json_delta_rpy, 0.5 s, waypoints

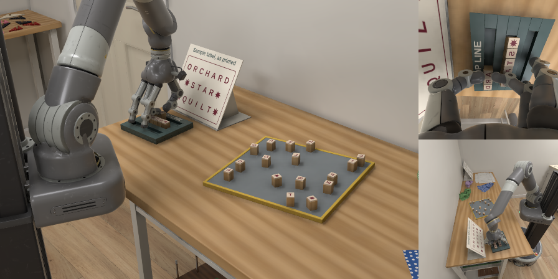R 364 458 38, -8 -4 -100, -88 -46 8, 12, tips 0 -19 157, 30 94 177, 0 16 160, -30 95 176. Base. Camera 45 -1201 748, 24 87 -44, 95 -30 -5

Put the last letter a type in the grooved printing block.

{"arm": {"position": {"x": 0.0, "y": 0.2, "z": -1.2}, "rotation": {"roll": -0.1, "pitch": 0.1, "yaw": 0.0}, "grip": 0.13, "thumb": {"thumb_x": 0.0, "thumb_y": -3.6, "thumb_z": 0.2}, "index": {"index_x": 0.0, "index_y": -0.1, "index_z": 0.1}, "middle": {"middle_x": 0.0, "middle_y": 3.6, "middle_z": 0.0}, "ring": {"ring_x": 0.0, "ring_y": -0.3, "ring_z": 0.1}}, "base": {"forward": 0.1, "left": 0.0, "turn_left": 0.0}}
